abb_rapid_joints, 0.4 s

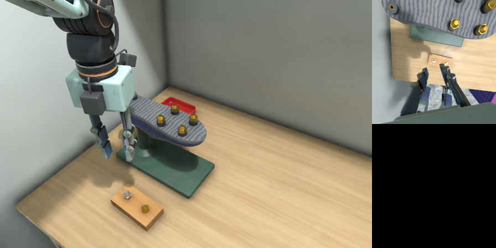R joints -10 28 20 99 -12 55 -4, 478 212 179, 0 0 -100, 62 -79 0, 38. Torso joints 357. Base. Camera 322 -182 580, 51 57 -64, 74 -67 -1
MoveAbsJ [-9.8,28.4,20.2,98.9,-11.7,55.2,-3.7], vmax, fine, tool0;
g_MoveTo 38.1;
Set_torso [357.2];
Set_base [0.0,0.0,0.0];

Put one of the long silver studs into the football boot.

MoveAbsJ [-15.7,33.6,12.2,103.7,-9.6,44.1,21.5], vmax, fine, tool0;
